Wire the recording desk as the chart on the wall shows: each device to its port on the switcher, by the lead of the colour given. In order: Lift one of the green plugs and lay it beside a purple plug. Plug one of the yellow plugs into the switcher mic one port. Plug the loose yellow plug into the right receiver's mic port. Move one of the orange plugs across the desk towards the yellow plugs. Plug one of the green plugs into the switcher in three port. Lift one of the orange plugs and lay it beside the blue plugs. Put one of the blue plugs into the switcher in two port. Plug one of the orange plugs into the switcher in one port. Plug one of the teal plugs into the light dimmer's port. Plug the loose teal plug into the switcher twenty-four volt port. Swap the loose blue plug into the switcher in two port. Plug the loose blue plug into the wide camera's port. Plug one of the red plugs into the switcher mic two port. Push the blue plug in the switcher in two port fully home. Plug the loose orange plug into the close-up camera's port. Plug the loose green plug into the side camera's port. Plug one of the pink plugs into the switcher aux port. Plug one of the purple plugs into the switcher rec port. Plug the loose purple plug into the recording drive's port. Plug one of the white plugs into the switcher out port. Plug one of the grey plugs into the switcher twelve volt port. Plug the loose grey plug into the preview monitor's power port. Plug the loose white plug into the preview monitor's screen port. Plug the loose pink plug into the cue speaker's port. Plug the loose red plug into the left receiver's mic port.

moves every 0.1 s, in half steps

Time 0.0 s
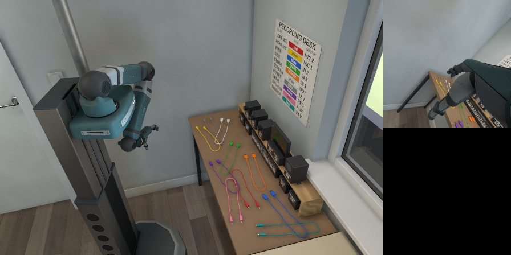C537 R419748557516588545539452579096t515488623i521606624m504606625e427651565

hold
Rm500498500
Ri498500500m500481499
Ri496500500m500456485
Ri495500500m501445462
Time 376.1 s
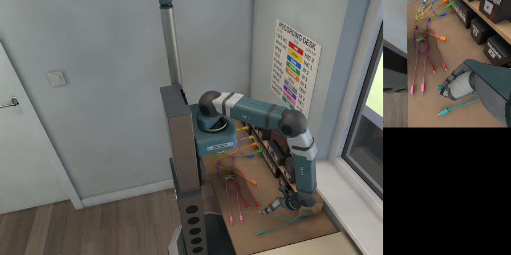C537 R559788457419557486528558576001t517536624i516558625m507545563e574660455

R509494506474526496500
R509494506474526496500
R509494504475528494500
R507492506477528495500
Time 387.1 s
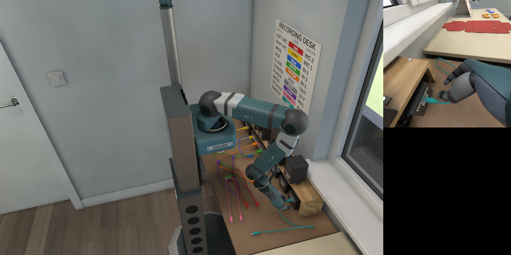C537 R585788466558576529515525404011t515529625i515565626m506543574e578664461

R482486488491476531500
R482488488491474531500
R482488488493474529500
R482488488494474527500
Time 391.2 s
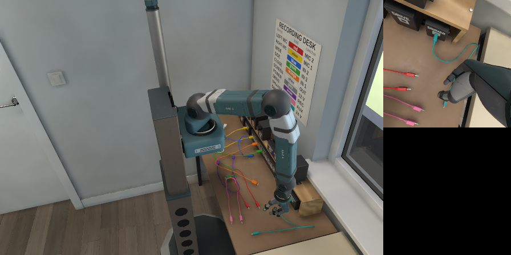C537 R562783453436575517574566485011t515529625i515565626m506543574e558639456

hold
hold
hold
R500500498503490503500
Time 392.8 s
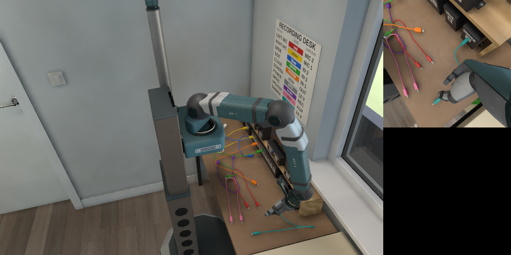C537 R562784450422561490550571549011t515529625i515565626m506543574e562651456

R499502498519472507500
R499500498519472505500
R499500498521472505500
R501502496521472505500
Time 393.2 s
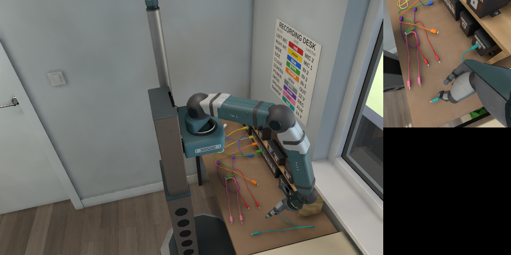C537 R561784449422560483535564568011t515529625i515565626m506543574e563655456

R501502496521474505500
R499502496524474504500
R499500496524474504500
R499500496526474504500
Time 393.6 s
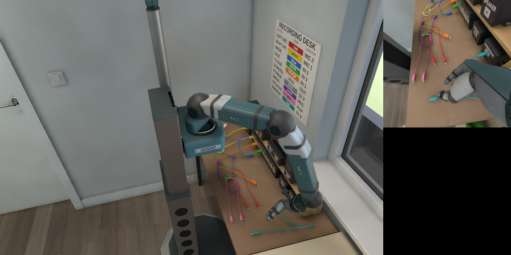C537 R561785448424562478518552583011t515529625i515565626m506543574e563661456

R499500496526474504500
R499502496526476502500
R499502496526476502500
R499500496528476502500
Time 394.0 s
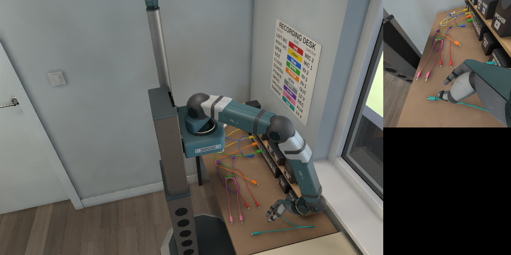C537 R561785446428565477501535594011t515529625i515565626m506543574e563667456

R497500493531476501500
R497502493531478501500
R499506494531480501500
R499514496529482501500
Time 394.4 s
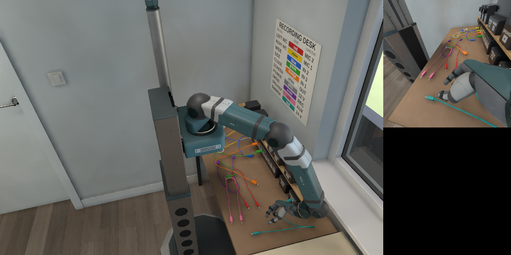C537 R561786445431570481485512598011t515529625i515565626m506543574e563675455

R499522496527484500500
R500530498516490500500
R500532500
R501522502
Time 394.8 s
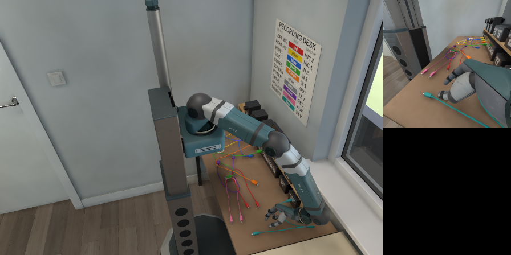C537 R561791444432572485478500598011t515529625i515565626m506543574e561685455

hold
hold
hold
hold
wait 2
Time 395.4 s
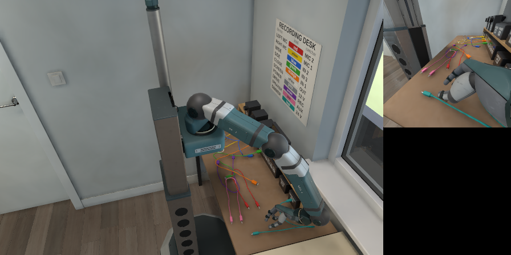C537 R561792445432572484478500598011t515529625i515565626m506543574e561686456

R488506497500502500500
R477510493500506500500
R475510492500506500500
R481508495500504500500
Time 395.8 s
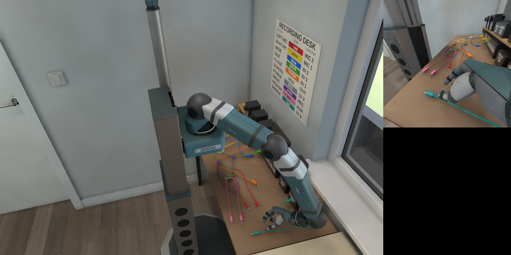C537 R557794444432572487481500598011t515529625i515565626m506543574e559686454

R488504497500502500500
R496502499
hold
hold
hold
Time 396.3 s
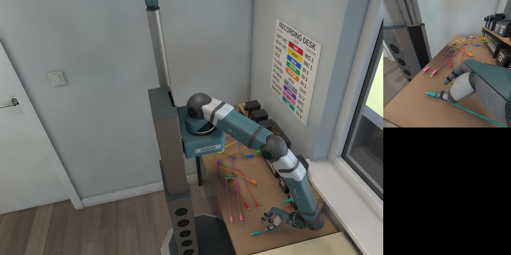C537 R556795443432572488482500598011t515529625i515565626m506543574e559687453

hold
hold
R485510494500504500500t501501500i500499500
R472520489500508500500
R464524487500510500500
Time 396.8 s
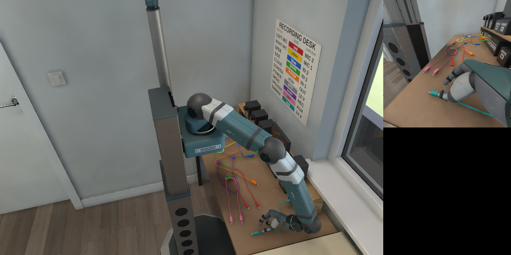C537 R552797442431572490486500599010t515529625i516564626m506543574e557688451

R468522488500510500500
R475522492500508500500
R483522494500506500500
R492520498
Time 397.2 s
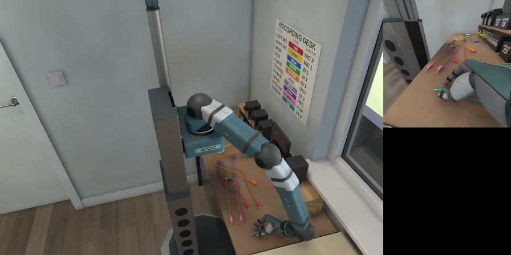C537 R547802440431572494492500600010t515529625i516564626m506543574e553692448

R498516500
R500510500
R500504500t499500500
hold
Rt498506500i500494500
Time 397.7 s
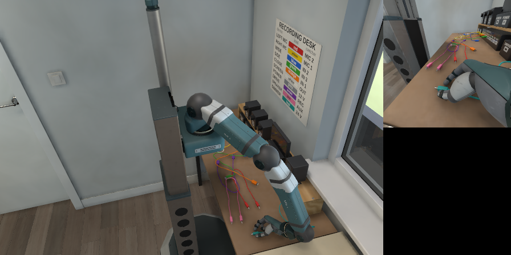C537 R547803440431572494492500600009t516530625i516564626m506543574e552694448

hold
Ri500493500
Rt499507499i501492499
Rt499507499i501492499
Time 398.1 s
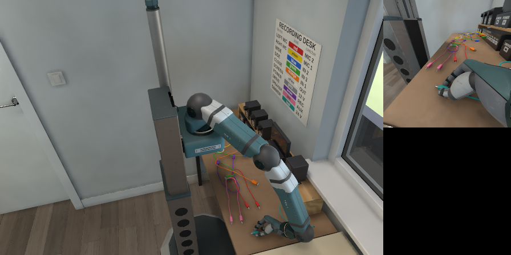C537 R547803440431572494492500600002t516534625i516559626m506543574e552694448

Rt499504498i501494498
Rt499510496i501488495m500500498
Rt500517493i503482492m500500497
Rt500520492i503481492m500500497
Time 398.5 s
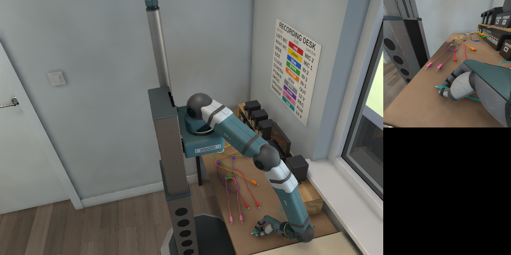C537 R547803440431572494492500600000t517535624i516557625m506544572e552695448

Rt500520493i503482493m500500497
Rt500519493m500500497
Rm500500497
hold
Rm500500497
hold
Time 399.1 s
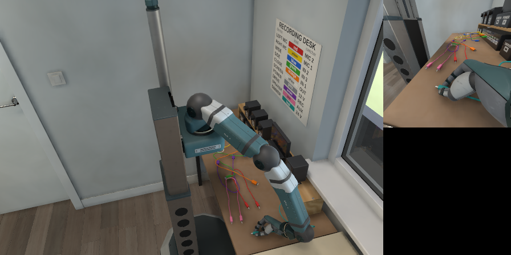C537 R547803440431572494492500600000t517535624i516556625m507544567e552695448

R500498500
R500478500m500500497
R501452502498500500500t501517494i503485494
R504440509489504504500t501515495i503486495m500501498
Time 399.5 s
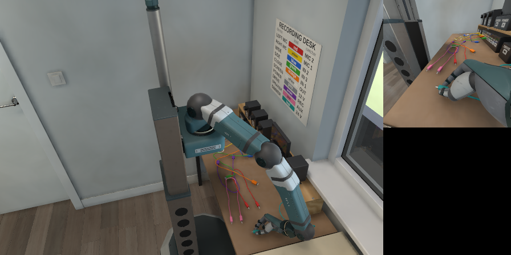C537 R547799440431572494491500600000t516535624i516557626m507544564e553688447

R504442517480508506500t501513496i502488496m500501498
R507458524473512508500t501515495i502486495m500501499
R508474527469516509500t501517495i502484494
R508482529467518509500t501518494i502482493
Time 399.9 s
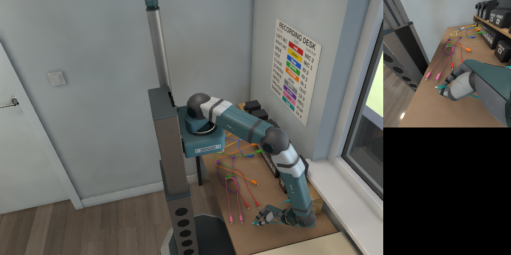C537 R548790444427568488498516599000t516536624i517557626m507545563e558673449

R508484529468520507500t502519493i502481492
R508486527468520507500
R507488524470520505500
R507490524470520503500
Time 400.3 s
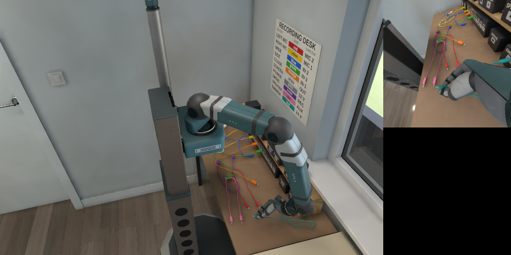C537 R550786451421559482511542590000t516536624i516557626m507545563e562665453

R507492524470522503500t502516494i502482493
R507492524473522502500t503518493i503481492
R507494524473522502500
R507494524473524500500t502513496i503486495
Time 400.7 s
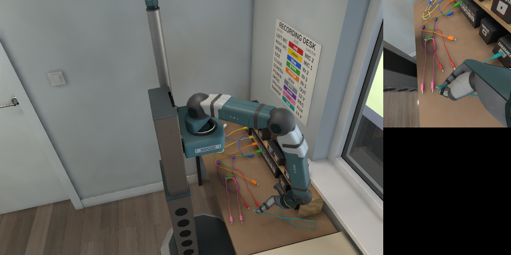C537 R552784457417554483523560577000t516536624i516557626m507545563e564658457

R505496524473526500500t501515495i502485494
R505496522474526498500t502517494i503483493
R505498522476526498500t502519493i503481492
R507498522476526496500
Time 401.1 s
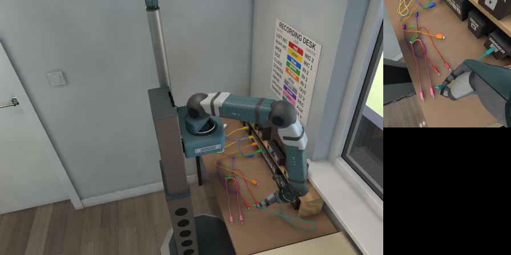C537 R553784462415551489536573558000t516536624i518557626m507545563e566653461

R505498524476526496500
R505498524476528496500t502517494i502483494
R505500522479530495500t503519493i503481493
R505500522479530495500
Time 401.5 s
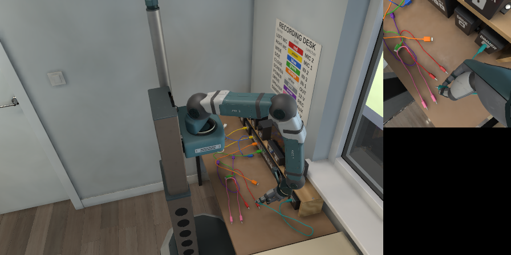C537 R555783468415552498548580536000t516536624i517557626m507545563e567648465

R505498522479530493500
R505498524481530493500t502517494i501483493
R505498524481530493500t502519493i500481492
R505498524483530492500t503519493
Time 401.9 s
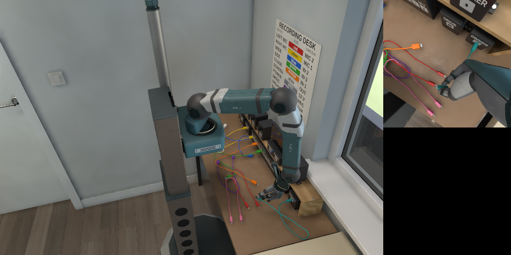C537 R556783474418557508557581512000t516536624i517557626m507545563e567644469

R505498524483532492500
R505498524484532490500t502513496i502487495
R503498523486532491500t501509497i501492497
R503498523486532489500
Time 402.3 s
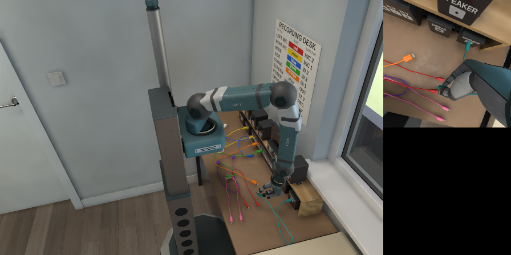C537 R557783479425563520563577489001t517536625i516557626m507545563e568640472

R503498523488532489500
R505498524488534489500i502490497
R505498524489534487500
R504498526491534488500
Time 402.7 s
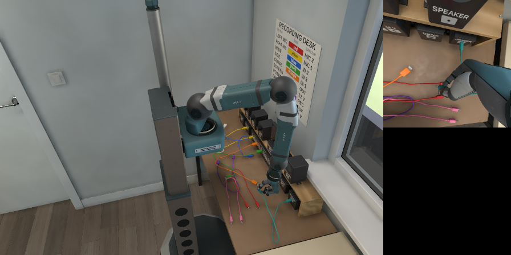C537 R559783485437572531563570466001t517536624i516558626m507545563e568637476

R502498525493532488500
R502498527493532486500
R502498527493534486500
R502498527495534485500
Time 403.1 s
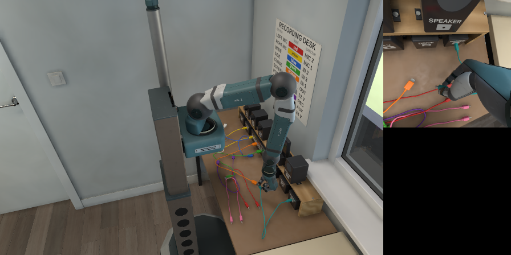C537 R560783491453579540559562448001t517536624i516558626m507545563e569636481

R504500528497534485500
R504500528497534485500
R502500527500534484500
R501500529502532484500
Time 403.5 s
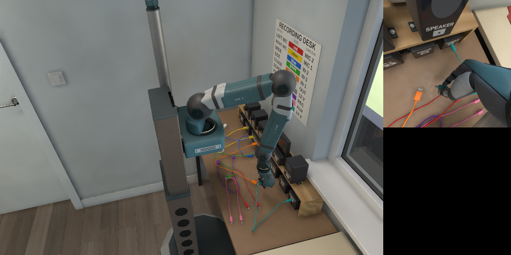C537 R561783497474584548551554433001t517536624i516558626m507545563e571637486

R503500530502532482500
R503502531504532482500
R501504531506532483500
R503504531508532483500
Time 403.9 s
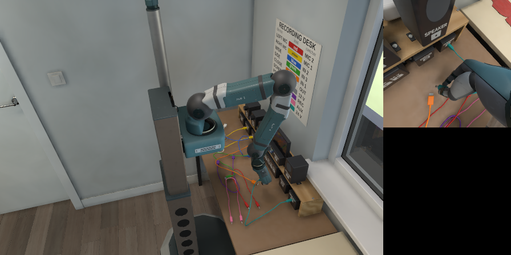C537 R563784503496584554540551424001t517536624i516558626m507545563e573640493

R503506531510530482500
R505510532512530482500
R505512532514528483500i501489496
R507514532514528483500t500508498i501490497
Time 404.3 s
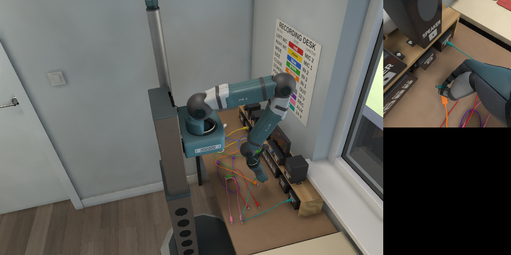C537 R565785510519578559530553420001t517536624i516558626m507545563e576648501

R507516532516528483500
R507518532520528484500
R507520532522528485500t501509497
R509522533524528483500
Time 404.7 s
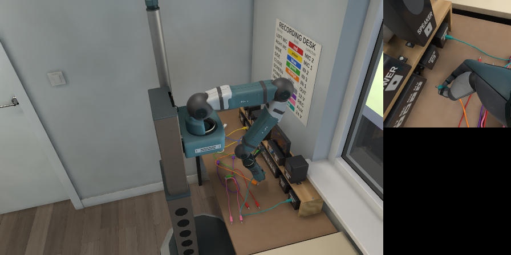C537 R567788517540567563520561423001t517535625i516557626m507545563e577659510

R511524533524526485500
R519528531521522489500
R529530527519516490500
R533524518512510494500
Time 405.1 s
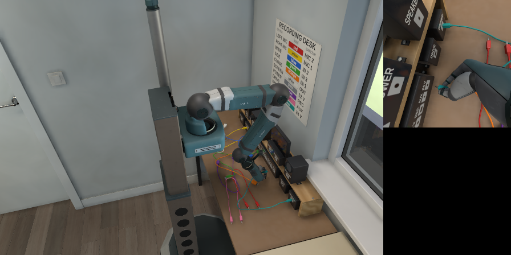C537 R572794524556552565514571431001t517535624i516558626m507545563e576669519

R529512509
R518504504
hold
hold
